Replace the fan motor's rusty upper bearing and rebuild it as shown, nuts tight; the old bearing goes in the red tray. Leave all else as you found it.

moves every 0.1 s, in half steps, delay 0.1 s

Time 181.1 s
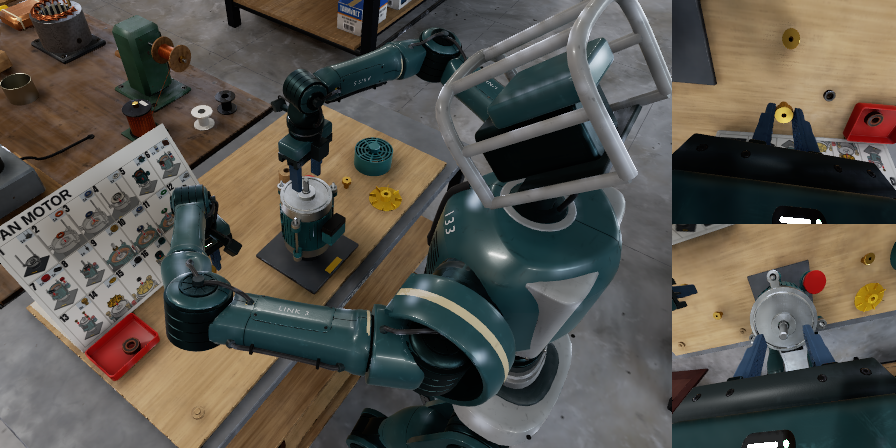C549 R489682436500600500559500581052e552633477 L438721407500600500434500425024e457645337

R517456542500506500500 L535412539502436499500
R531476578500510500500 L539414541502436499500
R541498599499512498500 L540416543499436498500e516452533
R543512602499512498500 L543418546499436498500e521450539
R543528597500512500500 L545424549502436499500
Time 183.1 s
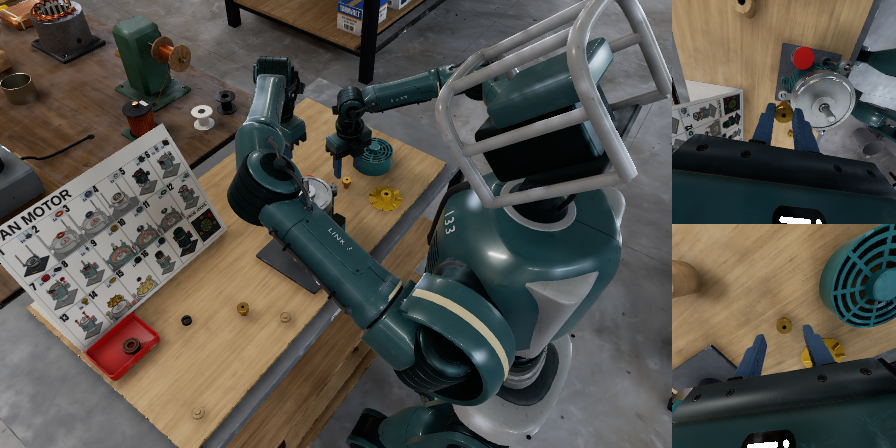C549 R512729492500600500582500558052e585655494 L475683447500600500577500436024e478623372

R500516500500500500484 L500518500500492500500
R500534500 L500534500500486500500
R500538500 L498534501500488500500
R500528500 L498520501500492500500
R502522499 L499512498500494500500
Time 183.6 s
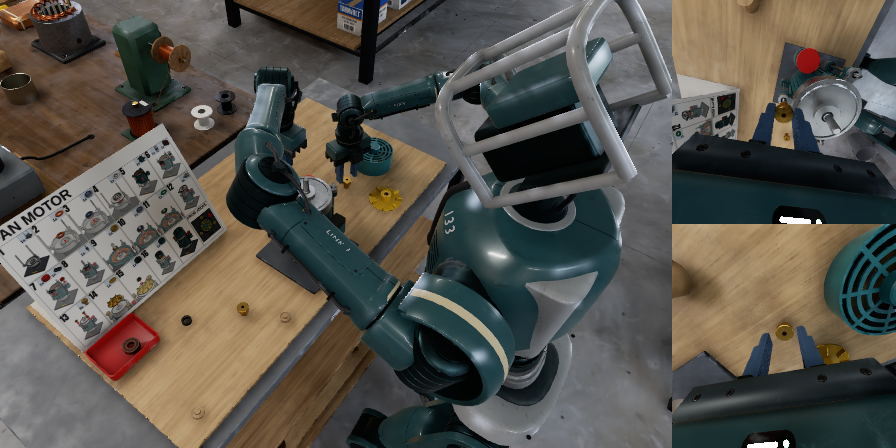C549 R512735492500600500582500558036e584658494 L475689447500600500581500442024e477625372

R502520499 L500510500
L500506500500498500500
L500502500
R500500500
hold
R500500500500500500464 L500500500
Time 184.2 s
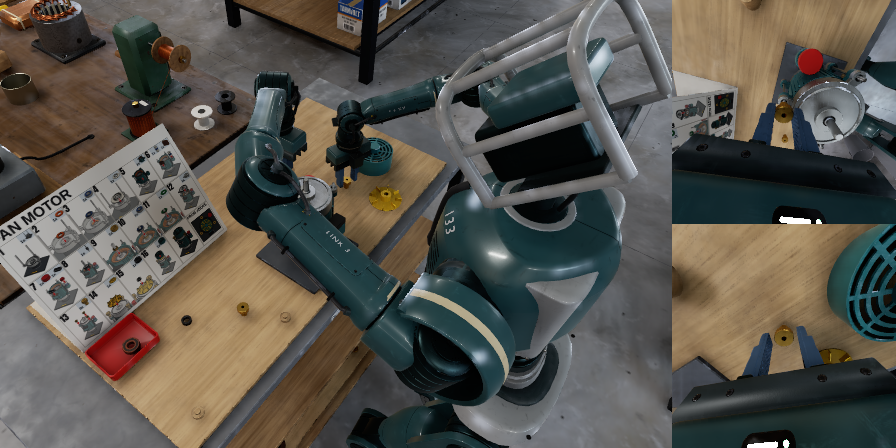C549 R512738492500600500582500558036e583659493 L475690447500600500583500444024e477626372

L500506500
L500514500500508500500
L500512500500548500500
L500504500500592500500
L502500499501614502500
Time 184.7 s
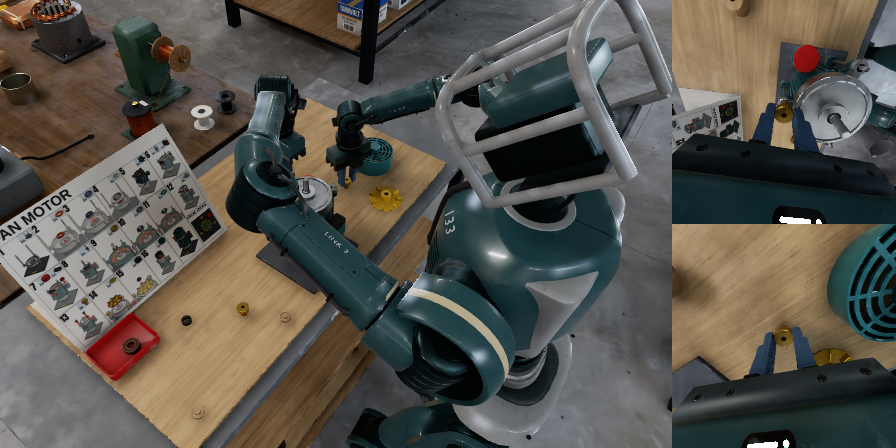C549 R512738492500600500582500558025e583659493 L475692447500600500559500419024e476628372

L500500500498618501500
L500500500498618501500
L500500500500618500500
L500500500498618501500
L500500500500618503500
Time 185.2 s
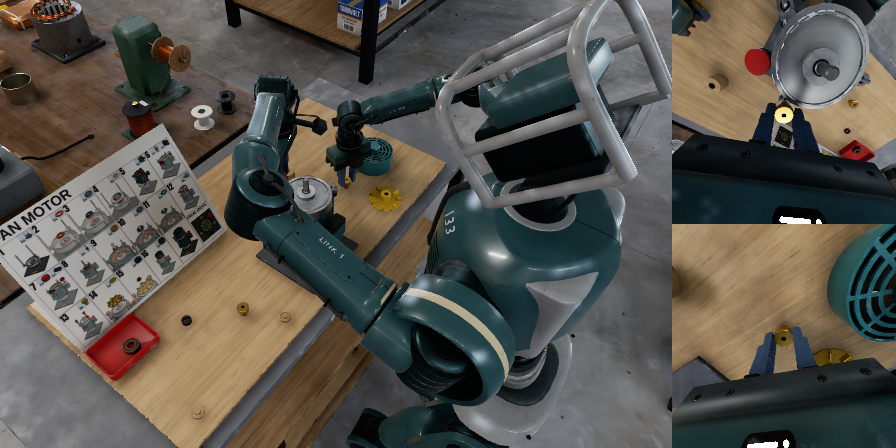C549 R512738492500600500582500558025e583659493 L475692447500600500455500411024e474631372

L500500500500618500500
L500500500498618501500e499504498
L500500500498618501500
L500500500498618501500
L500500500498618501500
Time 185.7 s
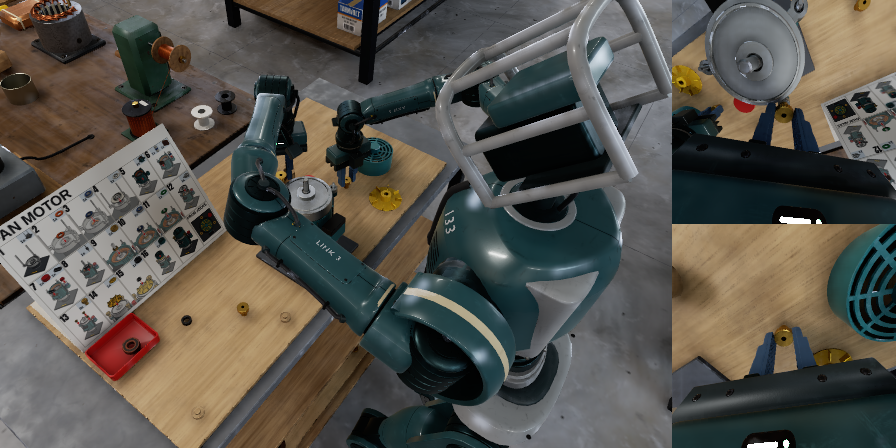C549 R512738492500600500582500558025e583659493 L475692447500600500400500499024e474634372

L501500502498618501500
L503500500501620502500
L503500500500620500500
L503500500498618501500
L503500500500618500500
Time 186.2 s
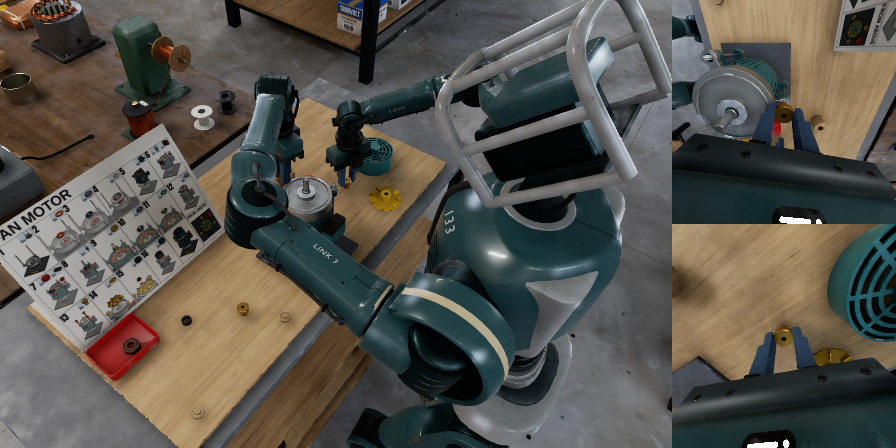C549 R512738492500600500582500558025e583659493 L474692447500600500444500583024e473635372

L503500500500620500500
L503500500498620501500
L503500500497618500500
L503500500497618500500
L503500500498620501500
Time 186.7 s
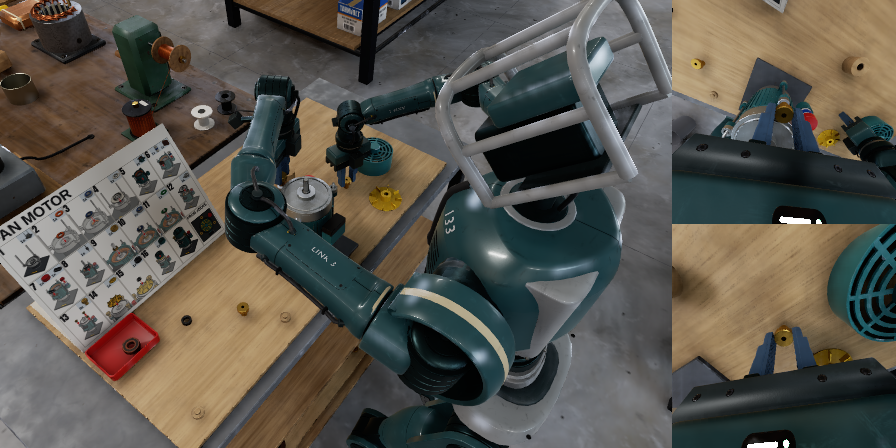C549 R512738492500600500582500558025e583659493 L474692447500600500558500582024e473638372

L503500500498610501500
L503500500498570501500
hold
hold
hold
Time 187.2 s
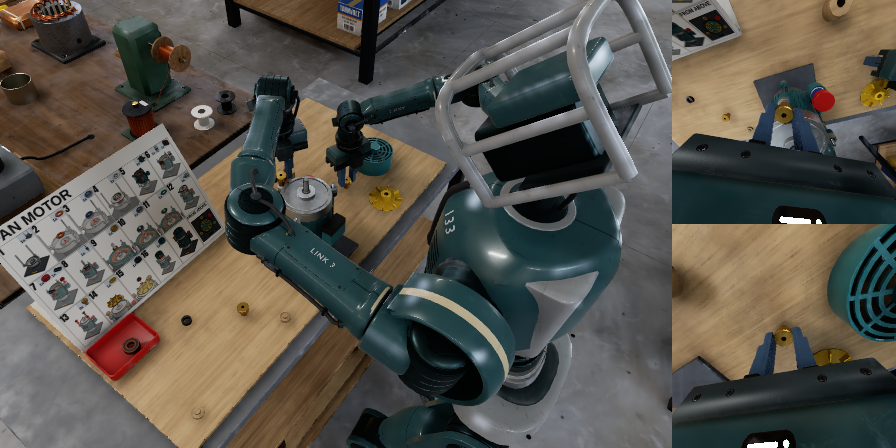C549 R512738492500600500582500558025e583659493 L475692447500600500591500541024e473639372

L503500500500490500515
L503500500500474500509
L503500500500438500500e503490500
L502500499500402500500
L502500499500384500500
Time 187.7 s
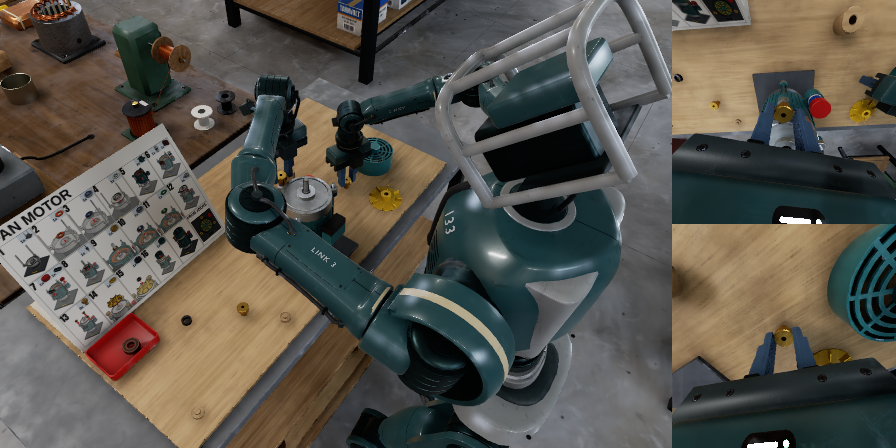C549 R512738492500600500582500558025e583660493 L475692447500600500566500575033e473637372

L500500500502380499500
L500500500502380499500
L499500498502380499500
L499500498500380500500
L500500500500382500500
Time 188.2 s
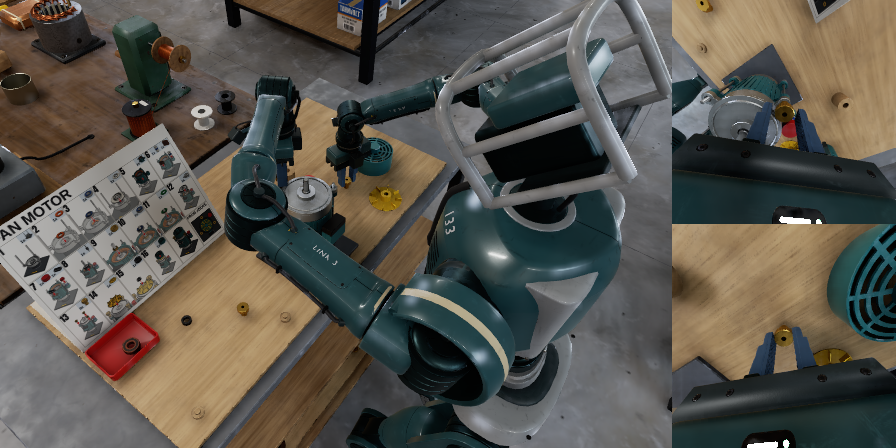C549 R512738492500600500582500558025e583659493 L475692447500600500462500593033e473636372

L501500502502382499500
L500500500502382499500
L497500500502380499500
L498500501502382499500e503486500
L500500500500382500500
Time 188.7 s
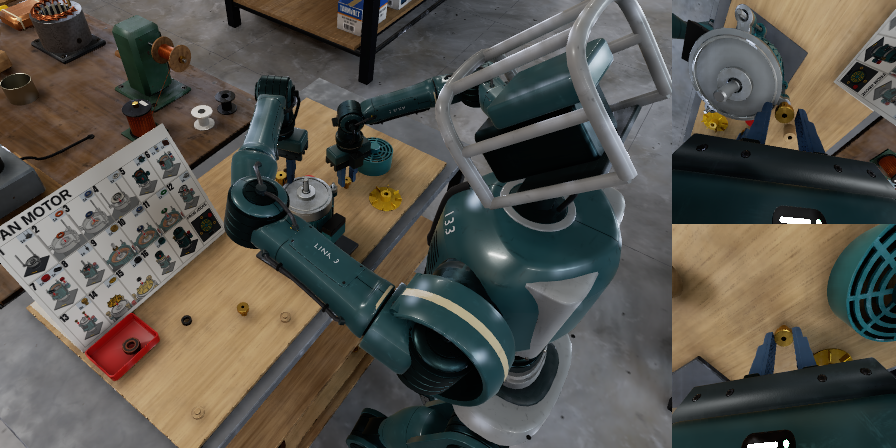C549 R512738492500600500582500558025e583659493 L475692447500600500400500508033e474634372

L500500500500380500500
L499500498502382499500
L499500498502382499500
L500500500500382500500
L501500502500382500500
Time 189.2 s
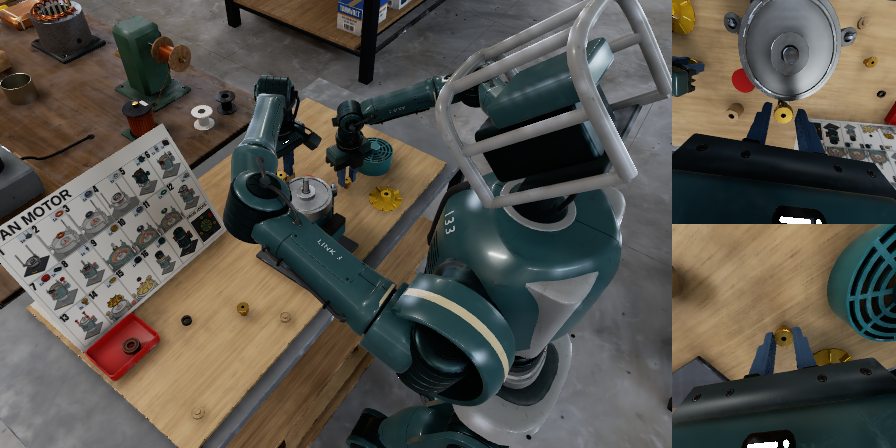C549 R512738492500600500582500558025e583659493 L475693447500600500447500415033e474631372

L500500500502380499500
L499500498502380499500
L499500498500382500500
L503500500500382500500e510482503
L500500500502380499500
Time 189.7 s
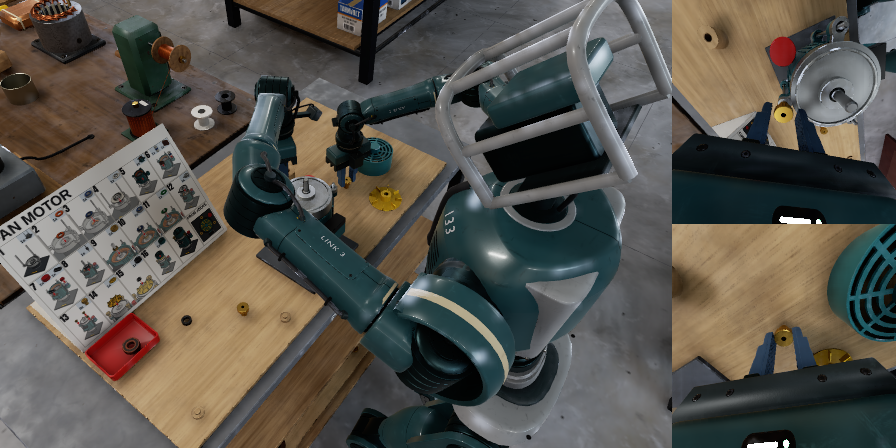C549 R512738492500600500582500558025e583659493 L475693447500600500542500409033e475629372

L500498500502388499500
L500500500499430498500
L501500502500476500500
L500500500500496500500
hold
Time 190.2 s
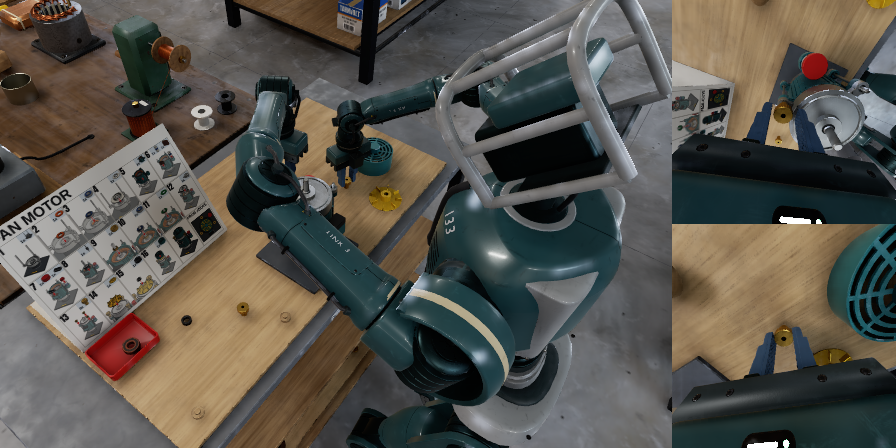C549 R512738492500600500582500558025e583659493 L475693447500600500588500453033e477626373

L499500498500502500467
L500500500500510500500
L500500500500526500500
L500500500500562500500
L500500500500598500500
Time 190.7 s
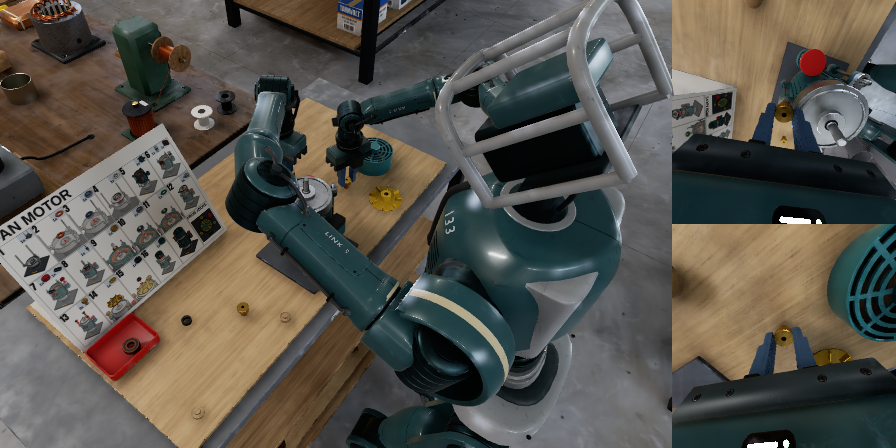C549 R512738492500600500582500558025e583659493 L474693447500600500581500441025e476627372

L502500499498616501500
L502500499498618501500
L502500499498618501500
L502500499498620501500
L502500499498620501500
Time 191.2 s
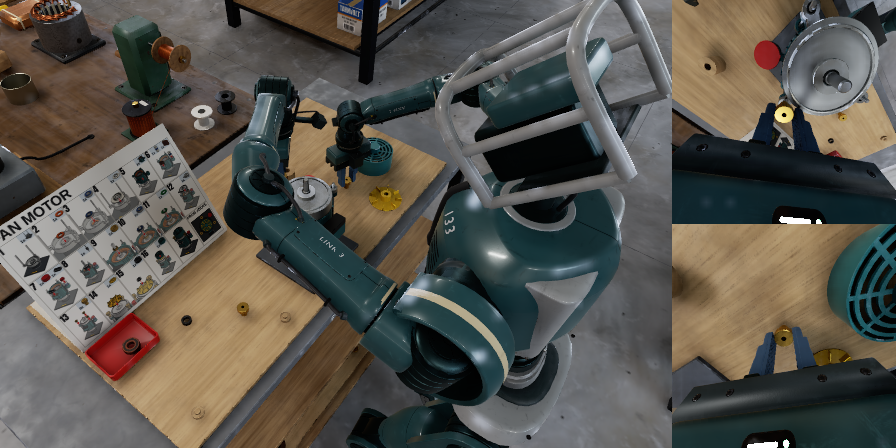C549 R512738492500600500582500558025e583659493 L474692447500600500488500401025e475630372

L502500499498620501500
L502500499498620501500
L502500499498618501500
L502500499498618501500
L500500497498618501500
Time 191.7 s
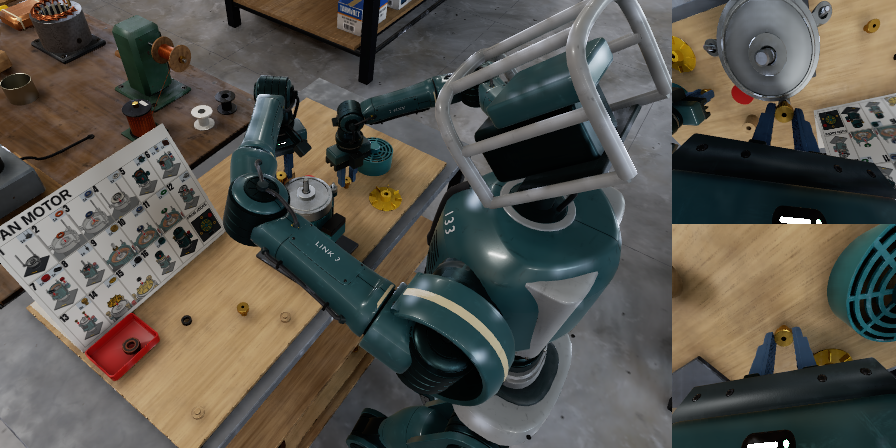C549 R512738492500600500582500558025e583659493 L475692448501600501403501476024e473634372

L500500497498620501500e500502500
L500500497500620503500
L499500498500618503500
L499500498500618503500
L499500498500620503500
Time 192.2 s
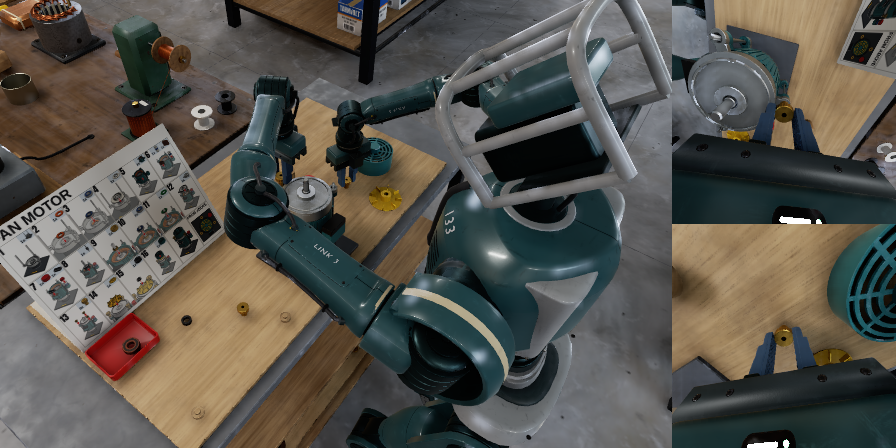C549 R512738492500600500582500558025e583659493 L475692447501600500427500568024e473635372

L499500498500620503500
L499500498500618503500
L500500500498618501500
L498500501498618501500
L498500501498618501500
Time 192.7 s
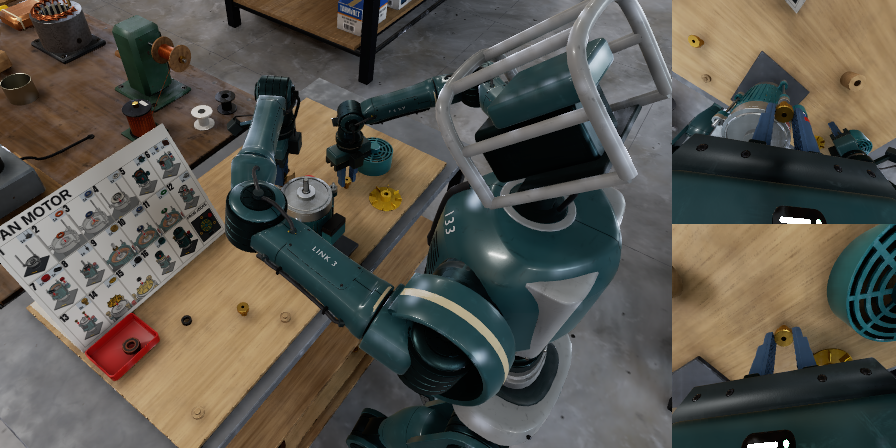C549 R512738492500600500582500558025e583659493 L475692447500600500538500592024e473638372

L498500501498620501500
L498500501498612501500
L498500501500570500500
L498500501501526502500
hold
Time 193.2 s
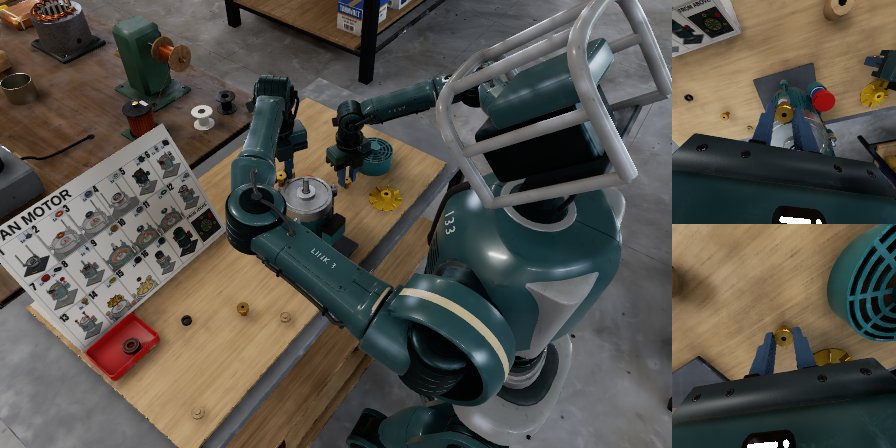C549 R512738492500600500582500558025e583659493 L475693447500600500591500540024e473639372

hold
L498500501500488500514
L498500501500472500509
L500500500500436500500
L501500502500402500500e503488500
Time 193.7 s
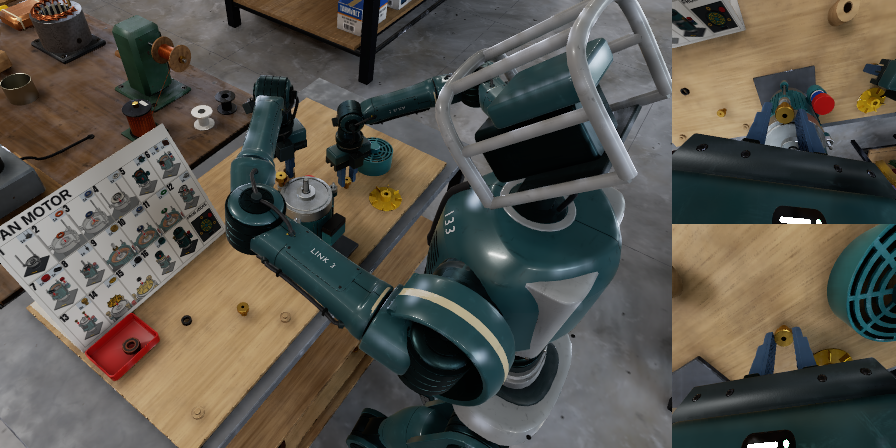C549 R512738492500600500582500558025e583659493 L474693447501600500584500554033e473639372

L501500502500386500500
L500500500500382500500
L500500500500382500500
L499500498501380502500
L500500500503382500500
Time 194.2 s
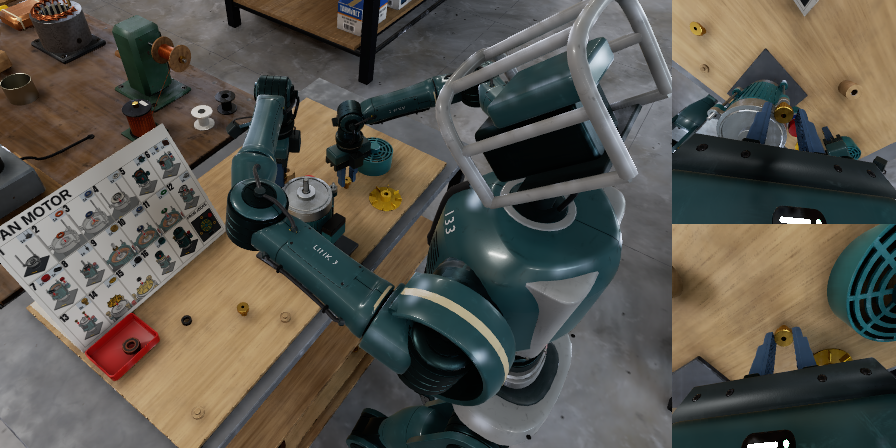C549 R512738492500600500582500558025e583659493 L474693447500600500483500599033e473636372

L500500500502382499500
L500500500502382499500
L500500500502380499500
L499500498502380499500
L500500500500382500500
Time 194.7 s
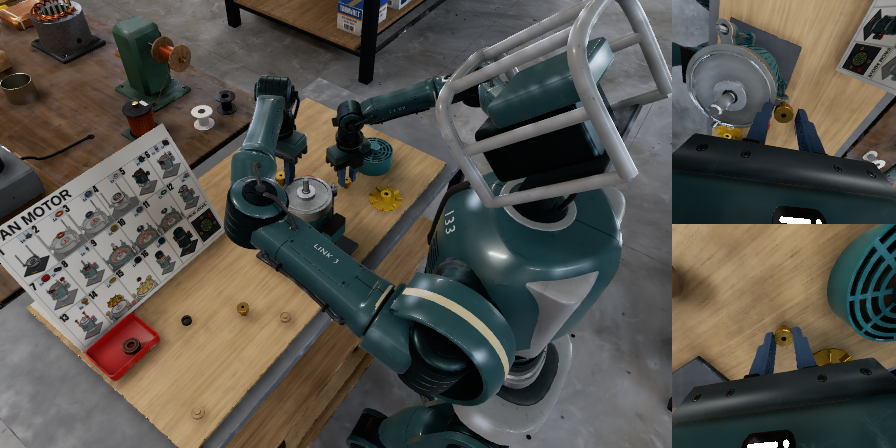C549 R512738492500600500582500558025e583659493 L474693447500600500405500530033e473635372

L500498500500382500500
L501498502502382499500e504484499
L500500500502380499500
L502500499502382499500
L500500500502382499500
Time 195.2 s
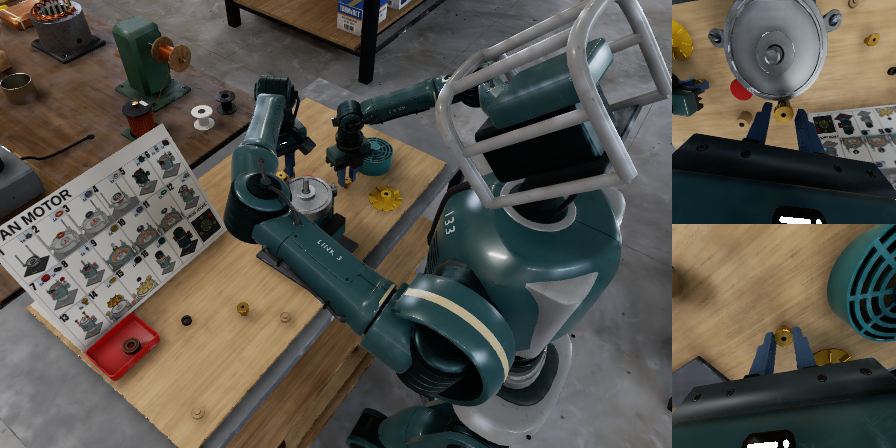C549 R512738492500600500582500558025e583659493 L475693447500600500423500436033e474632372

L499500498500380500500
L500500500499380498500
L500500500502382499500
L500500500502382499500
L500500500502382499500
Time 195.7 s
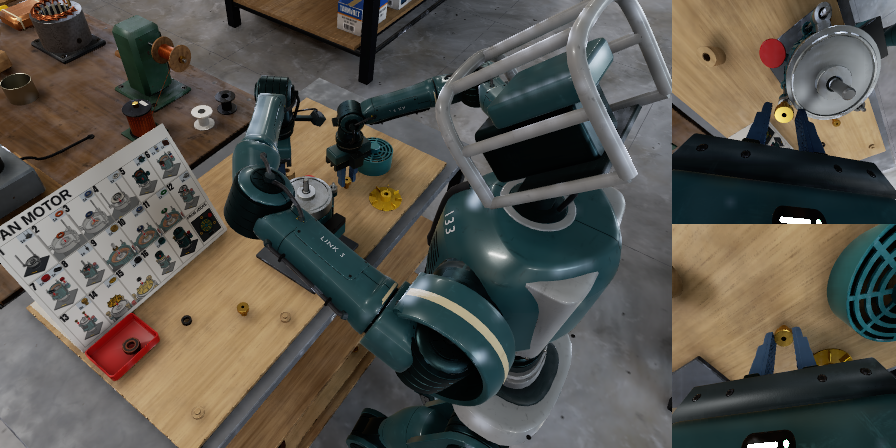C549 R512738492500600500582500558025e583659493 L474693447500600500532500405033e475629372

L500500500500382500500
L500498500500390500500
L500498500502430499500
L500500500500472497500
hold
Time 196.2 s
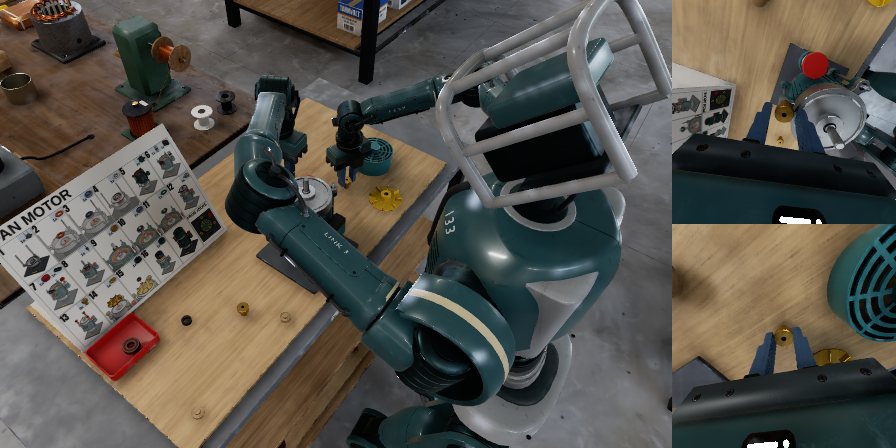C549 R512738492500600500582500558025e583659493 L474692447500600500588500453033e476627372

hold
hold
hold
L500500500498510501467
L500500500498526501500
L500500500501564502500
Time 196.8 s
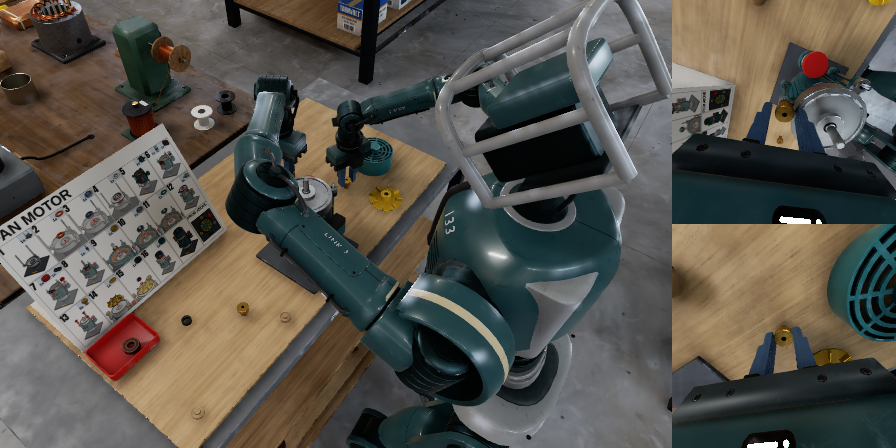C549 R512738492500600500582500558025e583659493 L474692447500600499586500449029e476627373

L499500498501598502500
L499500498500614500500
L499500498498618501500
L499500498498618501500e498506501
L499500498498620501500
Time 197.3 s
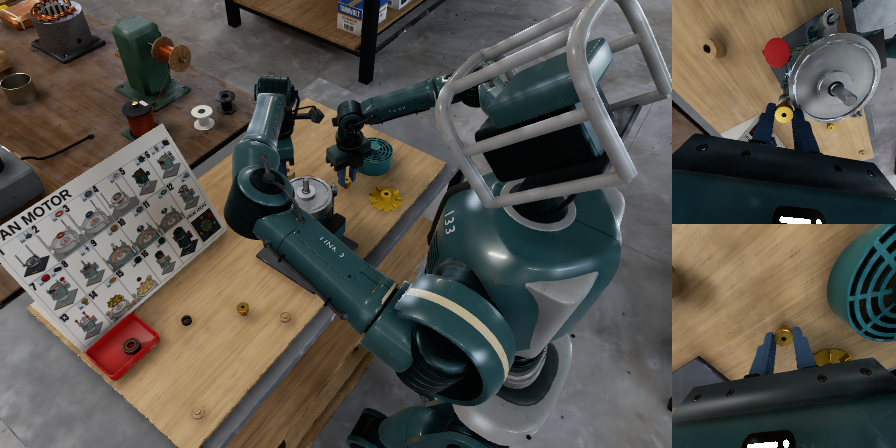C549 R512738492500600500582500558025e583659493 L475692447500600500510500400024e475630372

L499500498498620501500
L499500498498618501500
L499500498498618501500
L499500498500618503500
L499500498500620503500
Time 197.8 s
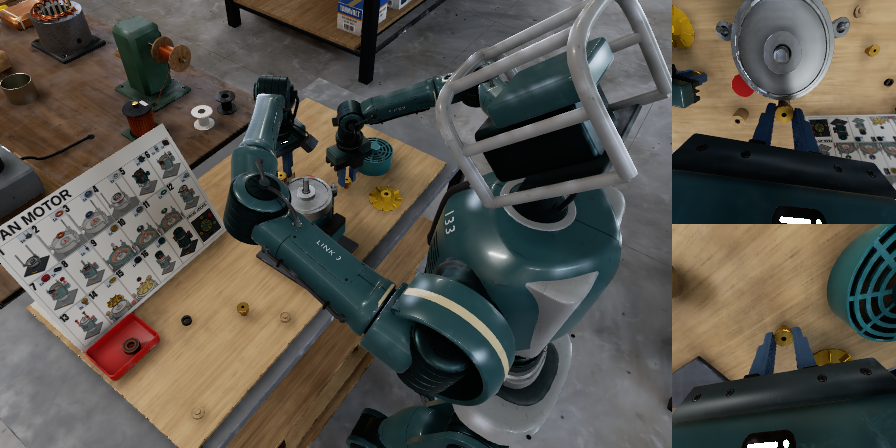C549 R512738492500600500582500558025e583659493 L475692447501600500410501456024e474633372

L499500498500620503500
L499500498500618503500
L499500498500618503500
L499500498500620503500
L499500498500620503500
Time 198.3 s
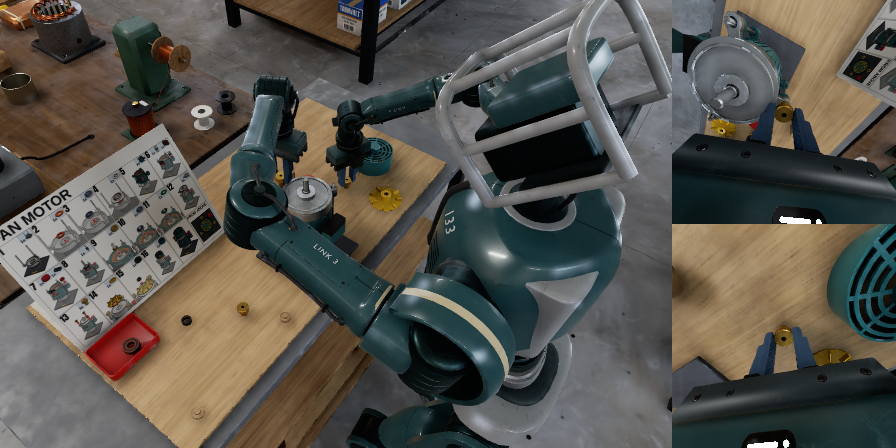C549 R512738492500600500582500558025e583659493 L475692447501600501414501551024e473635372

L499500498500618503500
L499500498500618503500
L499500498500620503500
L499500498500620503500e500498500
L499500498500618503500
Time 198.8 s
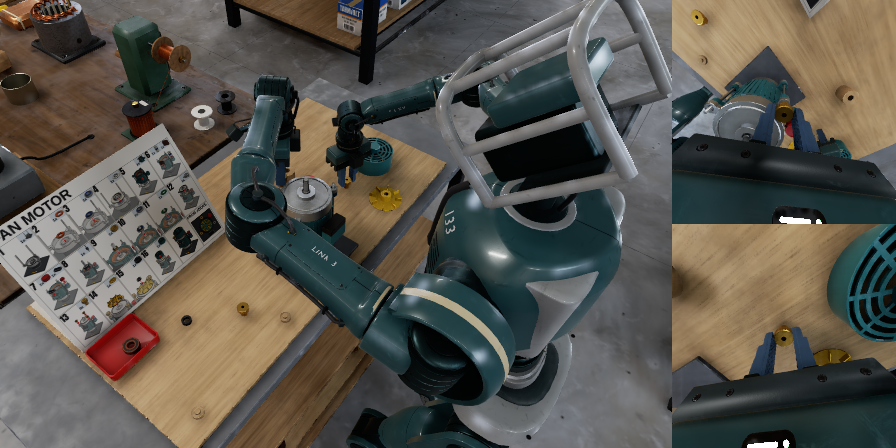C549 R512738492500600500582500558025e583659493 L475692447501600500518500598024e473637372

L499500498498618501500
L499500498498618501500
L499500498498612501500
L499500498498570501500
L499500498500526503500
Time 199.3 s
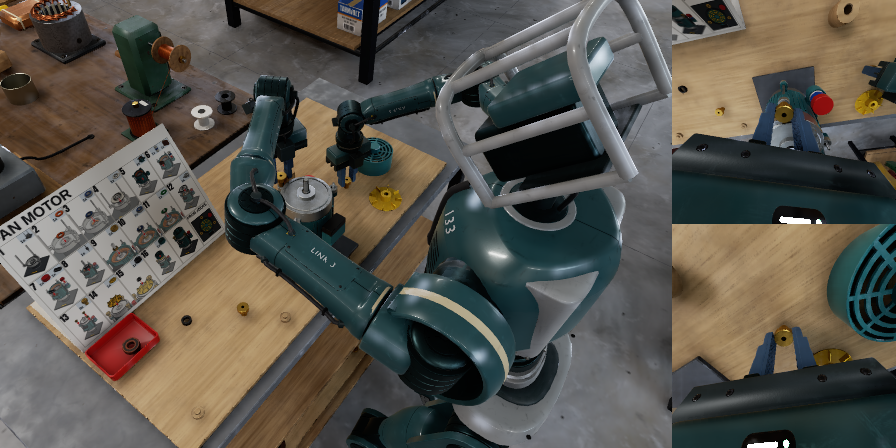C549 R512738492500600500582500558025e583659493 L475693447501600500589499545024e473638372

hold
hold
L499500498498488501514
L499500498498472501509
L500500500500436500500
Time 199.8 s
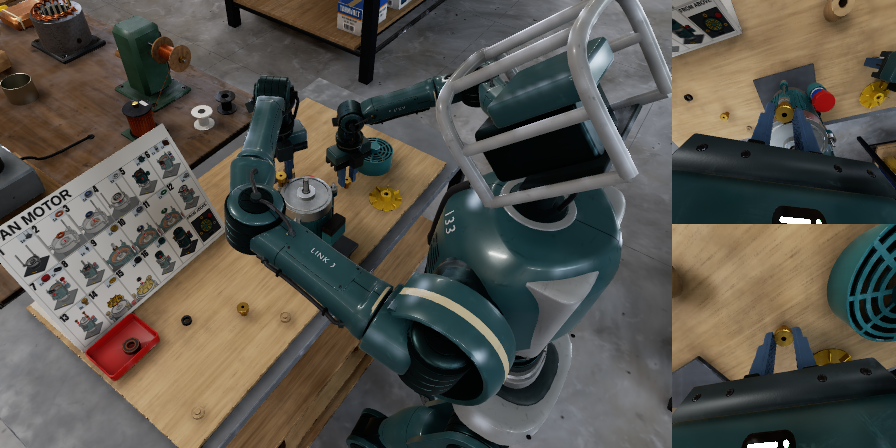C549 R512738492500600500582500558025e583659493 L474693447500600500587500549035e472638372

L503500500500402500500
L503500500500386500500
L501500502500382500500
L500500500502380499500
L500500500502380499500
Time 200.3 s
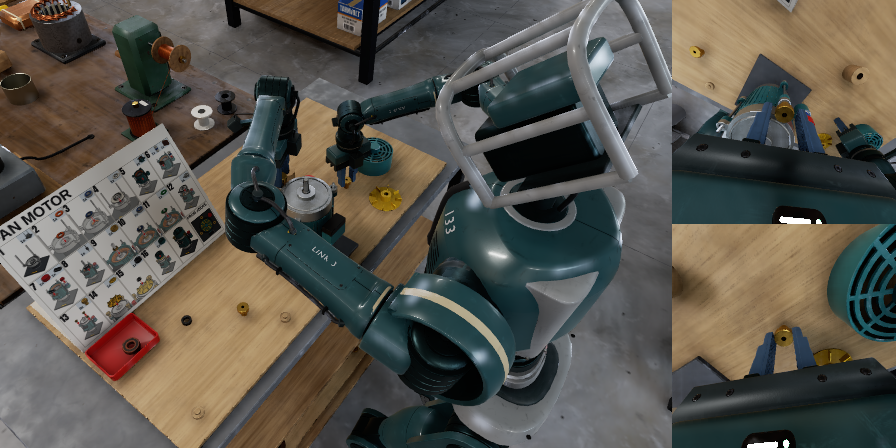C549 R512738492500600500582500558025e583659493 L475693447500600500505500600033e473637372

L500500500500382500500e503486498
L501500502500382500500
L501498502502382499500
L500500500502382499500
L499500498500380500500
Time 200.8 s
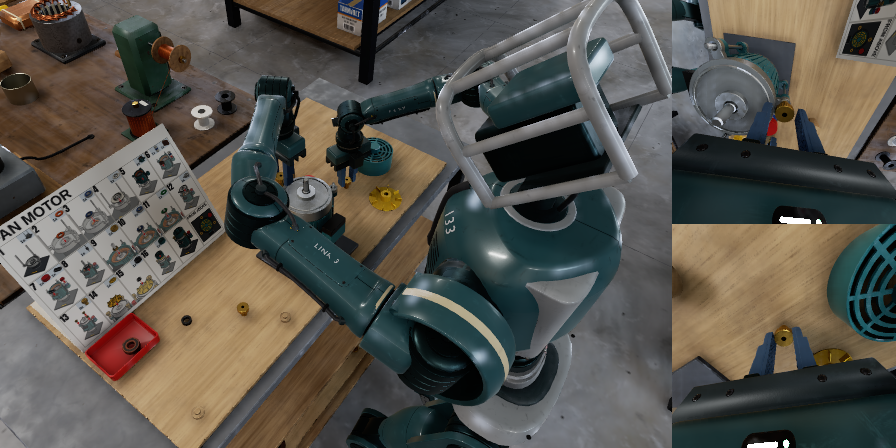C549 R512738492500600500582500558025e583659493 L475693447500600500419500559033e473635372

L500500500500380500500
L500498500500382500500
L500500500502382499500
L500500500502382499500
L500500500500382500500
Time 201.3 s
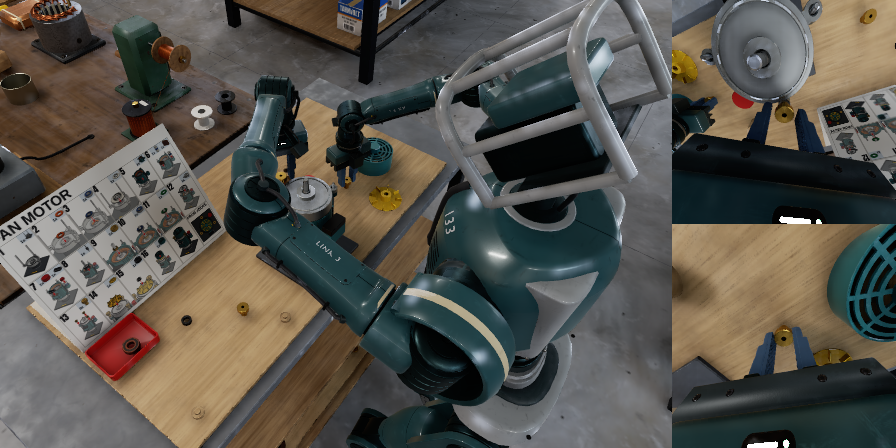C549 R512738492500600500582500558025e583659493 L475693447500600500411500455033e474633372

L500500500500382500500
L500500500502380499500
L500500500502380499500
L500500500500382500500e507482500
L501498502500382500500
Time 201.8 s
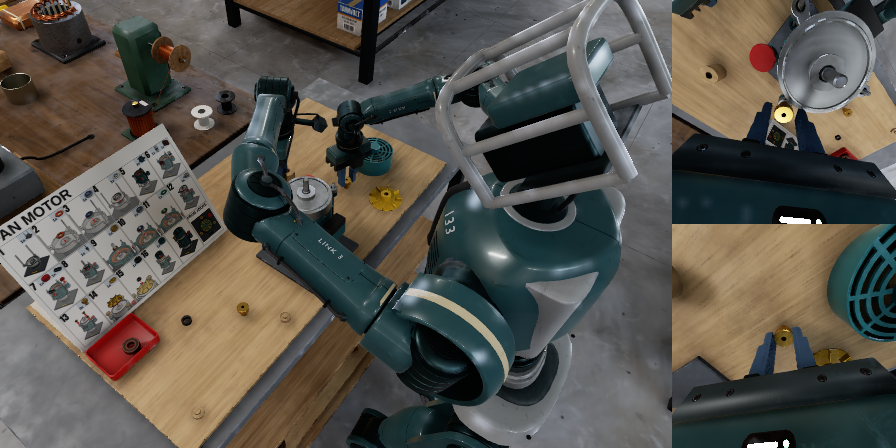C549 R512738492500600500582500558025e583659493 L475693447500600500500500400033e474631372

L501498502502380499500
L500500500502382499500
L499500498500390500500
L502500499499430498500
hold
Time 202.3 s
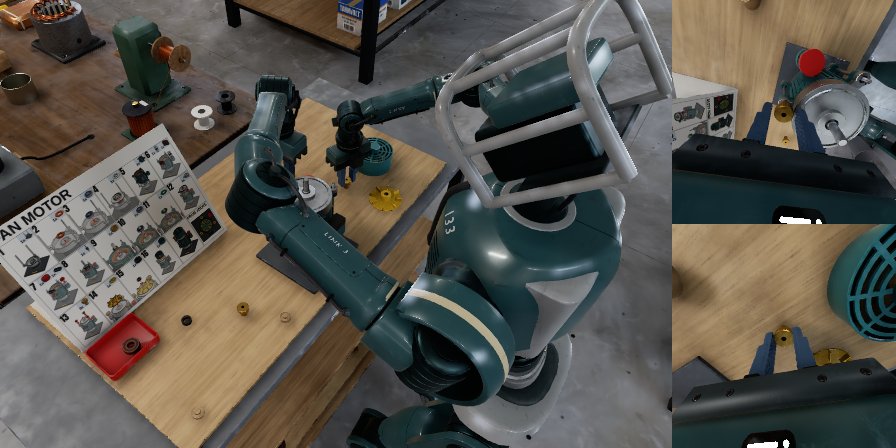C549 R512738492500600500582500558025e583659493 L475693447500600500586500449033e476627372

L500500500500496500500
hold
hold
L500500500500510500467
L500500500500526500500
L500500500500564500500
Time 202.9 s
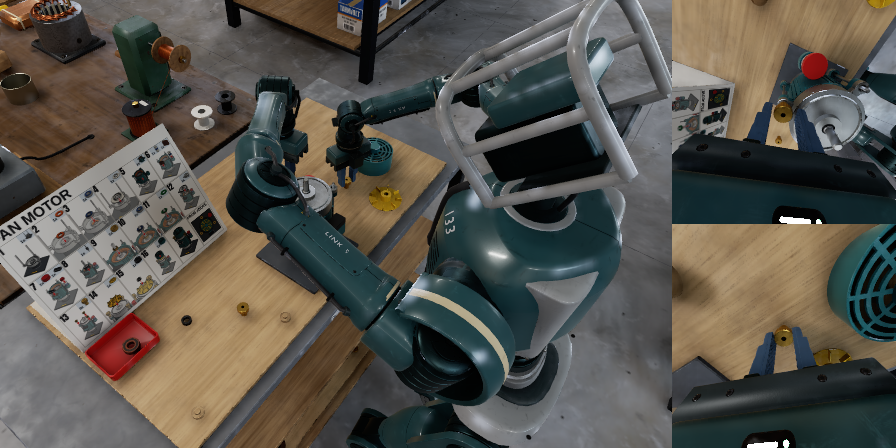C549 R512738492500600500582500558025e583659493 L475693447500600500586500449025e476627373

L502500499500598500500
L500500500498614501500
L500500500498618501500
L500500500500620500500
L500500500500620500500
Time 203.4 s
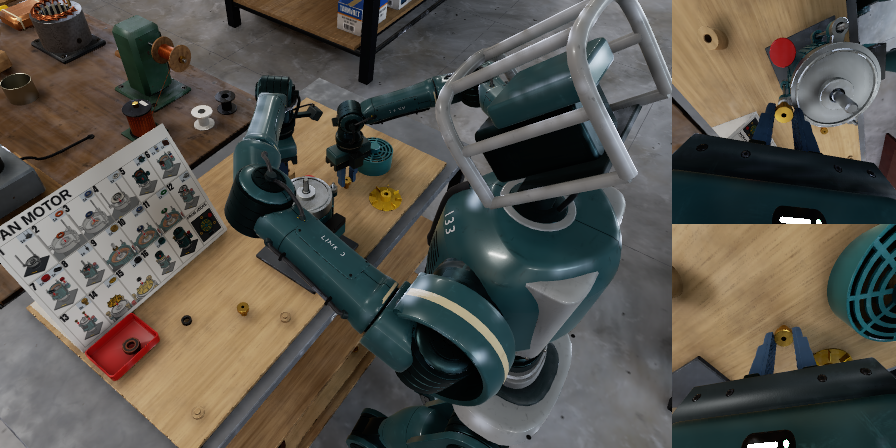C549 R512738492500600500582500558025e583659493 L475693447500600500510500400024e475631372

L500500500498618501500
L500500500498618501500
L500500500498618501500
L500500500498620501500
L500498500498620501500
